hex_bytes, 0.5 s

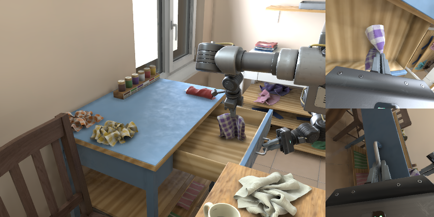R 467 720 1100, -95 26 -17, -29 -94 16, 11. L 338 615 1237, 17 94 31, 46 -35 81, 3. Base. Camera 1385, 0 43 90, 100 1 0

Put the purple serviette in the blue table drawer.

800800800800800800FFF7FA5D48917527F67FBFFF800800800
